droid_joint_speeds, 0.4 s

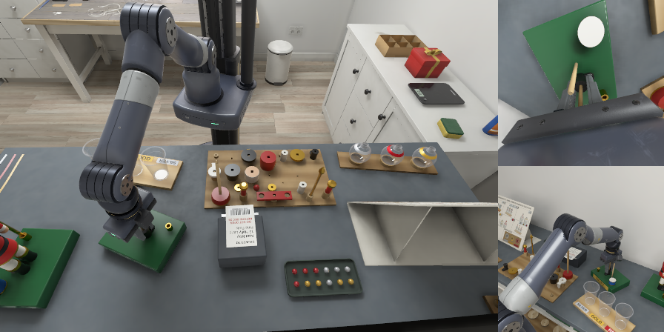R joints -7 60 48 -1 71 104, 666 75 66, 0 -1 -100, -99 11 0, 22. Torso joints 511. Base. Camera 839 378 667, -59 -13 -79, -25 97 3

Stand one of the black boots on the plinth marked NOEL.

[0.00, 0.00, 0.00, 0.00, 0.01, 0.00, 0.68, 0.000, 0.000, 0.000, 0.000]
